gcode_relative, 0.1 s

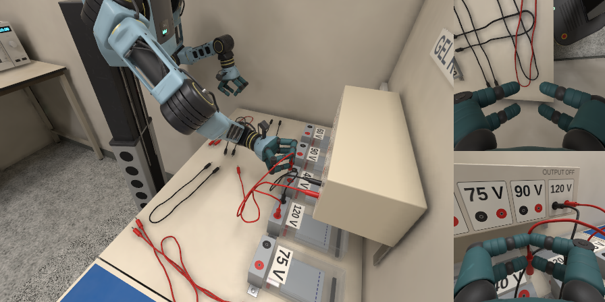R 523 -314 160, 74 -67 5, -67 -74 -10, 0, tips 19 -5 107, 19 6 108, -19 10 106, -19 -10 106. L 333 164 132, 22 -10 -97, -84 48 -24, 24, tips 19 20 109, 19 -20 109, -19 -20 109, -19 21 109. Base. Camera 367 -795 580, -6 78 -63, 100 7 -2

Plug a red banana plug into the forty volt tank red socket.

T1 G91 G1 X2.0 Y2.6 Z-4.6 A-1.1 B-0.1 C-0.5 S0.0
T2 G91 G1 X0.0 Y0.4 Z0.0
